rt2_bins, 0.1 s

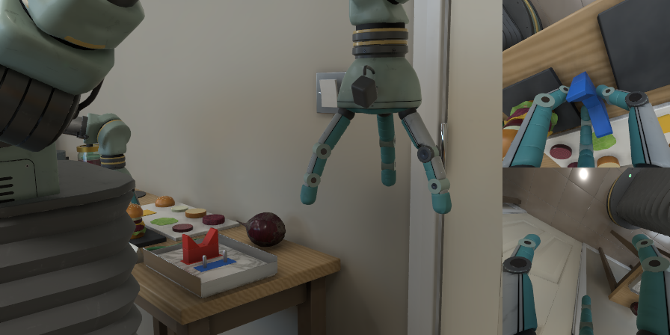R 397 -347 251, 0 0 -100, 0 100 0, 142, tips 0 -82 147, 71 41 147, -71 41 147. L 437 510 20, 0 0 -100, -12 99 0, 29, tips 0 26 147, 16 -10 148, -20 -11 147. Base. Camera -84 -739 386, 60 78 -17, 79 -61 -3

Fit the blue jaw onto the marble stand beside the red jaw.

0 128 128 128 128 128 128 0 128 128 128 128 128 128 128 128 128 128 128 140 128 128 128 230 128 124 127 125 130 126 133 131 126 128 128 128
